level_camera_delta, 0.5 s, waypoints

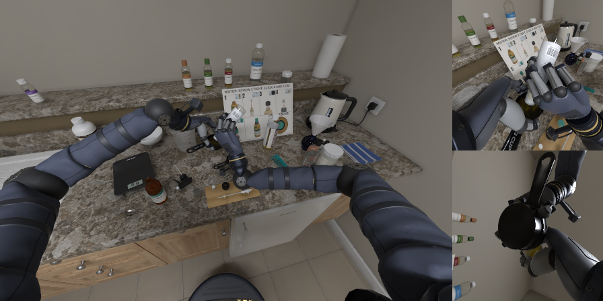R 11 305 471, 21 -35 91, -74 -66 -9, 1, tips 18 37 122, 24 51 123, 7 56 124, -10 44 56, -22 42 51. L -42 373 426, 48 87 -13, -26 -1 -97, 59, tips 15 -9 125, 24 -84 126, 6 -83 126, -10 -42 58, -22 -40 53. Base. Head -3 45. Camera 1517, 0 71 71, 100 0 0

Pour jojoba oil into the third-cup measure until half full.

R500500500500500500499t498530485i496490495m498488493r500499500l500500501 L500500500500500500485t501493500i499504500m500504499r500500499l500500500 B500500500
